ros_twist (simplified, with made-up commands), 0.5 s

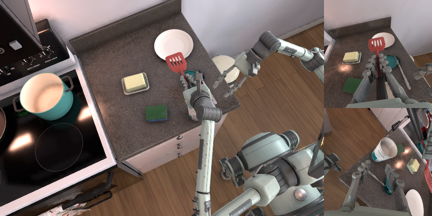R 467 205 129, -11 71 -69, 81 47 35, 47. L 542 339 199, 83 -11 -55, -8 -99 7, 8. Camera 155 551 1007, 36 -9 -93, -41 -91 -7

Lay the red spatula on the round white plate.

right_twist: {linear: {x: 0.019, y: 0.009, z: -0.039}, angular: {x: -0.35, y: -0.41, z: 0.43}}
right_gripper: {position: 0.045}
left_twist: {linear: {x: 0.226, y: -0.020, z: -0.063}, angular: {x: -0.02, y: -0.14, z: -0.19}}
left_gripper: {position: 0.000}
